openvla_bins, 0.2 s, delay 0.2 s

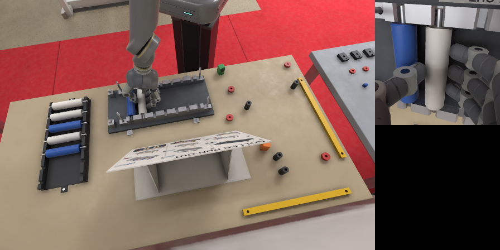R -189 -109 830, -21 48 85, 96 -7 27, 27, tips 0 -26 175, 30 24 178, 0 24 178, -30 23 178. Base. Camera 1594, -3 -44 -90

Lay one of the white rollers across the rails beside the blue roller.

125 119 109 125 134 137 47 128 128 128 128 128 128 128 128 128 128 128 128 128 128 128
